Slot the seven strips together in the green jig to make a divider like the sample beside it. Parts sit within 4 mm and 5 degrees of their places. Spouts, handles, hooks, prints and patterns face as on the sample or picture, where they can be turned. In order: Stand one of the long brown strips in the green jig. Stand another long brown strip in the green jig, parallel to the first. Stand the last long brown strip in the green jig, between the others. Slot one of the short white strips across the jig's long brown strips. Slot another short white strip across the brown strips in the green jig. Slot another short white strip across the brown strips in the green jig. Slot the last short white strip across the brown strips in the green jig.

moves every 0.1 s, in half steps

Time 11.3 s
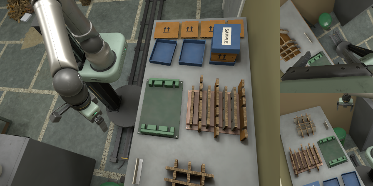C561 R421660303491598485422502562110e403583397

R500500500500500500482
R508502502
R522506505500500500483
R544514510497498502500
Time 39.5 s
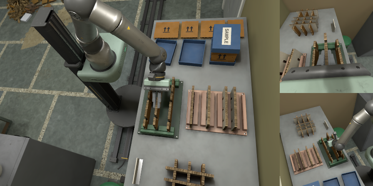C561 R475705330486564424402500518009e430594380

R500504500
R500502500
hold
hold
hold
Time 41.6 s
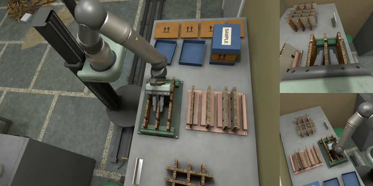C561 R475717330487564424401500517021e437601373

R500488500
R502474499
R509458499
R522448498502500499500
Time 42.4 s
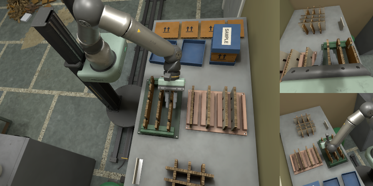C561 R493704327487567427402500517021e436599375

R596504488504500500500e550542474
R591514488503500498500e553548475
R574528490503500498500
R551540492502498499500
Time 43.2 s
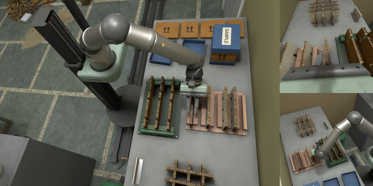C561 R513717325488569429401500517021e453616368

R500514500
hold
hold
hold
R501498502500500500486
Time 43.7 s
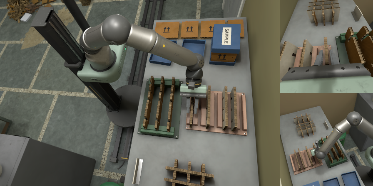C561 R513718325488569429401500517021e454616367

hold
R500500500
hold
R500492500
R498478501
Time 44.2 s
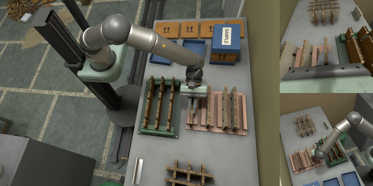C561 R514718325488569429401500517009e454616368

R500462500500496500500
R502448499500492500500e471470506
R502448499500482500500
R503462498500470500500
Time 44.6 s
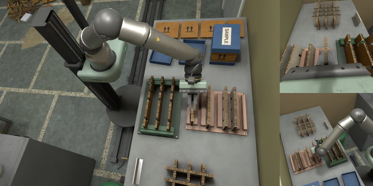C561 R514707325493569428400500510009e448610369

R507476500500464500500
R509480499500464500500
R507480500500462500500
R507480503500462500500
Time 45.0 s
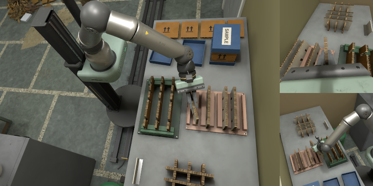C561 R515702325514569429402500481009e439602372

R507478503500464500500
R506476501500464500500e456476506
R503476501500462500500
R497476499500462500500
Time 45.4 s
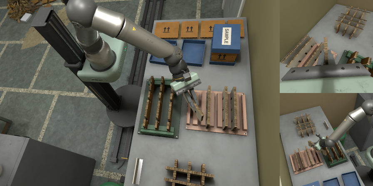C561 R516697325533569436411500454009e430597374

R490480499500462500500
R483484496502462499500
R477490493502464499500
R472496493500464500500
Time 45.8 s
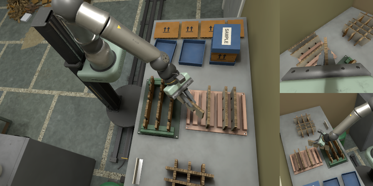C561 R513694325550569448428500431009e420592376

R468498494500462500500
R463500493500462500500
R457502491500462500500
R453500489500462500500
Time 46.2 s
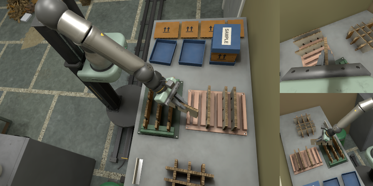C561 R505694323563569464451500413009e406593370

R444498485502464499500
R436500483502464499500e408526465
R433500483500468500500e427518484
R437500482500476500500e450506498
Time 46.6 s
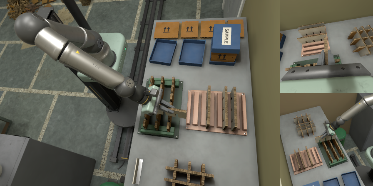C561 R491694320570569483476500403009e387597364

R449504486500484500500e469502503
R468508489e481504500
R484508493e489504497
R493504497e496502498
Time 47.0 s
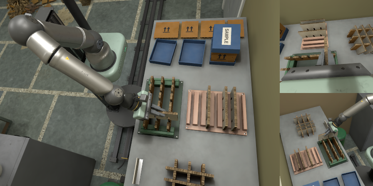C561 R483695318571569488483500401009e382598363

hold
hold
hold
R500508500
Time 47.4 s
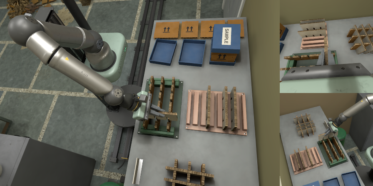C561 R483695317571569488483500402009e382598363

R500516500
R500522500
R500526500
R500532500
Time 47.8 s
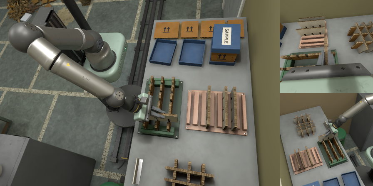C561 R483700317571569487483500402009e380601359

R500540500
R500548500
R498552501
R498554501
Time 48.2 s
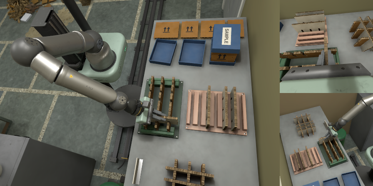C561 R483710317571569488483500402009e378609351

R500552500
R499542498
R499528498
R499516498
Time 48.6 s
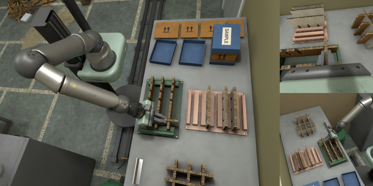C561 R483718317571569488483500402009e376617344

hold
hold
R500502500501500497512
hold
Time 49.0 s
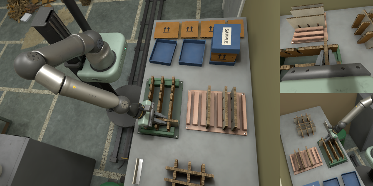C561 R483718317571569488483501402021e375618343

R500502500500500500500
hold
R500490500
R499476498
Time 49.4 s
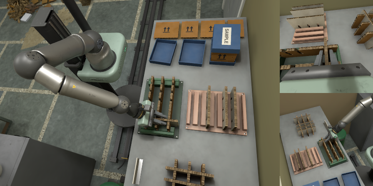C561 R483717317571569488483501402021e375618344

R506462501499502498500
R514448501499508498500
R523452500499518498500
R532466502498528497500
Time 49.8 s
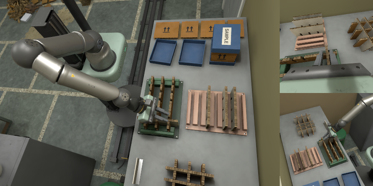C561 R487707318571568480473500404021e378610350

R532480499500534496500e497522480
R532486499500536496500
R533490501498536497500
R533492501498538497500
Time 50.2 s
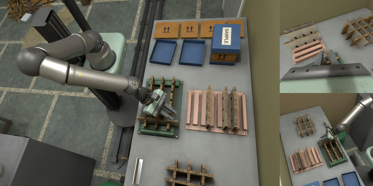C561 R494704318564566461448501415021e380615345

R533494501499538498500
R533496501497536499500
R536496501497536499500
R536496501499538498500
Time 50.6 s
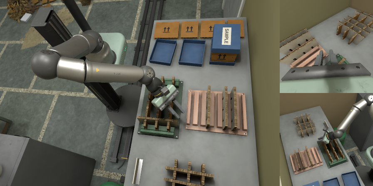C561 R502703318551565444426501433021e393617341

R535498504499538498500e581508495
R535498504498536501500e582512496
R537500503498536501500e585514501
R540500504500538500500e588518505
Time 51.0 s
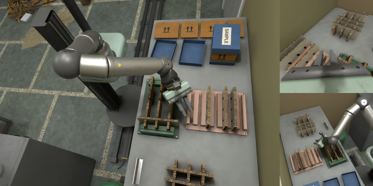C561 R510703319533564431410500457021e412619341

R538500505501538502500e586520506
R539500506501536502500e583522510
R540500508503536501500e583528512
R543502509502536499500e582532515
